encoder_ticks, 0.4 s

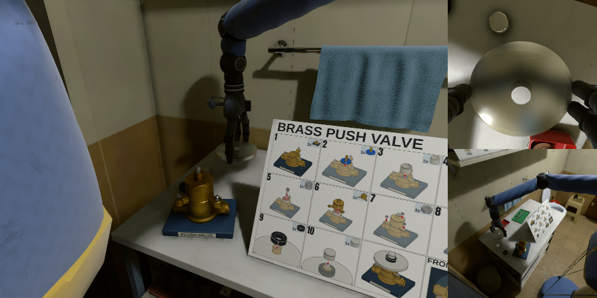R joints 79 11 -100 66 -75 -6 140, 878 18 888, 1 -1 -100, 100 9 1, 127, tips 0 -78 177, 15 72 177, -15 72 178. Torso joints 872. Camera 69 -281 1276, 84 36 -42, 37 -93 -4
2950,2170,909,2793,1199,1983,3638,127,0,-78,177,15,72,177,-15,72,178,872

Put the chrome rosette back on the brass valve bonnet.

3057,2205,846,2960,1201,2053,3654,112,0,-57,179,15,55,179,-15,56,180,872
